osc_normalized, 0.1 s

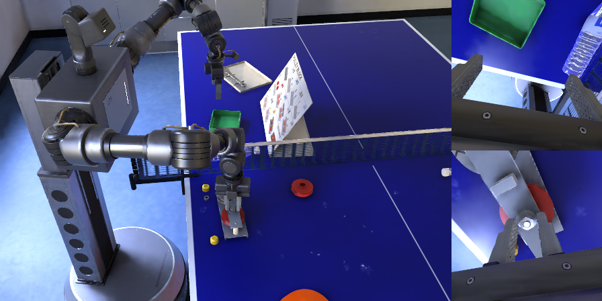R 525 -128 80, 0 0 -100, 100 2 0, 27. L 401 378 236, -1 0 -100, 27 -96 0, 110. Camera 641 -1153 1160, -10 77 -63, 99 12 -1

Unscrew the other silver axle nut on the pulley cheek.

[-0.003, 0.001, -0.001, 0.002, 0.002, -0.343, 0.51, 0.000, 0.000, 0.000, 0.000, 0.000, 0.000, -1.00]
